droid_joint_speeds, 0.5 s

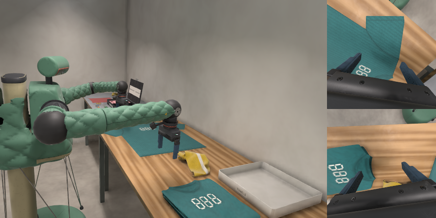R joints 31 103 -26 109 107 -91 3, 543 -682 185, -1 8 -100, -18 98 8, 110. L joints 91 55 -79 130 98 -99 95, 573 193 157, 0 1 -100, -33 94 0, 110. Torso joints 500. Base. Camera 41 -1653 644, 43 88 -23, 90 -43 5

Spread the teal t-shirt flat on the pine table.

[0.36, -0.25, -0.35, 0.07, -0.09, -0.04, -0.24, 0.00, 0.00, 0.00, 0.00, 0.00, 0.00, 0.00, 0.00, 0.00, 0.003, 0.000, 0.000, 0.000]
